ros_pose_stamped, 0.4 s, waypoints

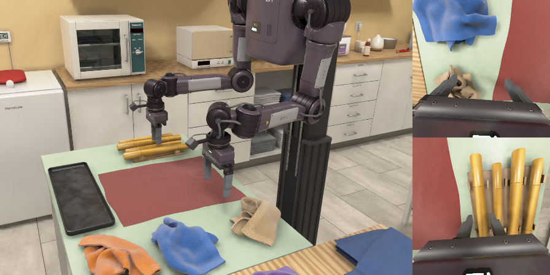R 416 -276 875, 0 0 -100, -1 -100 0, 39. L 408 223 922, 0 0 -100, 0 -100 0, 110. Base. Camera 905 1125 1482, -42 -83 -38, -90 45 2
right_pose: {position: {x: 0.4157, y: -0.2764, z: 0.8746}, orientation: {x: 1.000, y: -0.003, z: -0.002, w: 0.000}}
right_gripper: {position: 0.0394}
left_pose: {position: {x: 0.4084, y: 0.2231, z: 0.9215}, orientation: {x: 1.000, y: 0.000, z: -0.001, w: 0.000}}
left_gripper: {position: 0.1100}
base: {forward: 0.0000, left: 0.0000, turn_left: 0.000}

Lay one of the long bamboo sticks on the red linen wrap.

right_pose: {position: {x: 0.4156, y: -0.2765, z: 0.8339}, orientation: {x: 1.000, y: -0.003, z: -0.002, w: 0.000}}
left_pose: {position: {x: 0.4087, y: 0.2229, z: 0.9216}, orientation: {x: 1.000, y: 0.000, z: 0.000, w: 0.000}}
